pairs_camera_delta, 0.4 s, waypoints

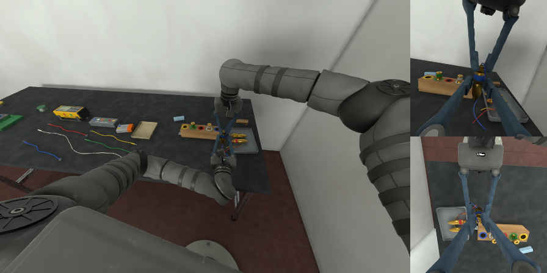R 87 -28 626, -1 70 72, -99 7 -8, 12. L 88 11 656, 10 -72 69, 99 7 -7, 30. Camera 628, 0 -70 -72

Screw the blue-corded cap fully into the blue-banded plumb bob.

R: position x=+0 y=-1 z=-1 rotation rx=+0.1 ry=-46.3 rz=-47.9 grip=-12 | L: position x=-2 y=+0 z=+0 rotation rx=-0.5 ry=+9.7 rz=+10.0
